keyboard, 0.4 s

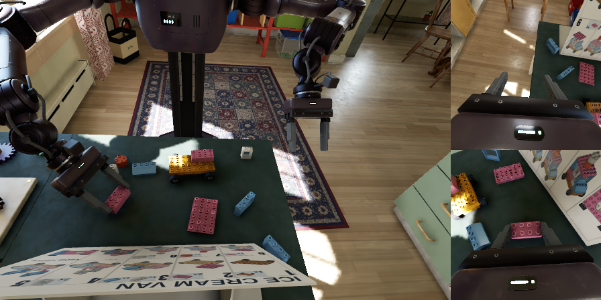R -217 515 314, 67 71 -21, -30 0 -95, 62. L 256 403 423, 10 71 -70, -99 0 -14, 77. Base. Camera 553, 7 72 69, 99 -10 0

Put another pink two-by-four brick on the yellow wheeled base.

R> d45 r30 w23 e15 x10
